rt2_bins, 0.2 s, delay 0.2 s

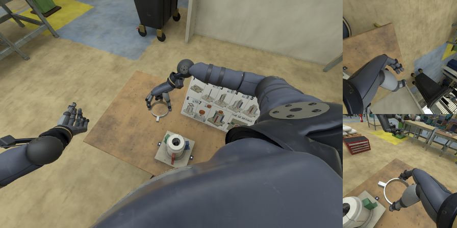R 427 -122 247, -36 25 -90, 55 83 1, 83, tips 14 -5 125, 24 93 125, 7 93 125, -10 43 56, -22 42 51. L 514 195 346, 92 -38 -6, -5 -26 97, 24, tips 15 -27 125, 24 -66 126, 7 -66 125, -10 -40 66, -22 -39 60. Base. Head -26 62. Camera 108 -29 802, 42 -21 -88, -45 -90 0

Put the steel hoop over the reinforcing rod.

0 112 129 132 128 128 157 74 128 128 128 127 128 128 128 128 128 128 128 128 128 128 128 128 128 128 128 128 128 191 128 128 128 128 128 128 128 128 128 128 128 128 128 128 128 128 128 128 128 128
